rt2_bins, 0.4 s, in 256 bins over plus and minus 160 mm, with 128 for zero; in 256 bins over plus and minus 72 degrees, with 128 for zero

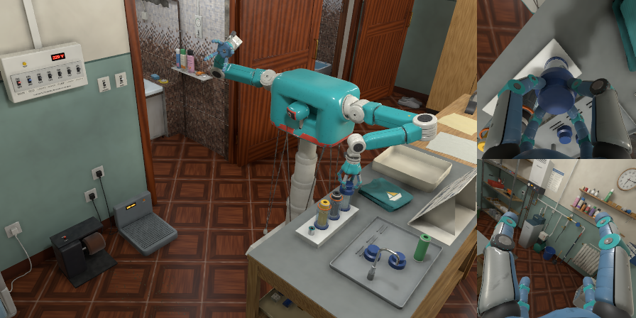R 413 -291 1446, 90 44 -7, 39 -86 -33, 126, tips 0 -73 123, 72 0 123, 0 72 123, -72 0 123. L 258 406 982, 0 -1 -100, -100 -7 1, 44, tips 0 29 123, 29 0 123, 0 -29 123, -28 0 123. Base. Camera 1658 1071 1996, -61 -60 -52, -71 71 2

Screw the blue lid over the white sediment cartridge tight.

0 128 128 128 128 128 128 0 128 128 128 128 128 128 128 128 128 128 128 128 132 135 164 129 128 144 137 128 135 128 136 128 128 128 119 128 119 128 128 128 128 128
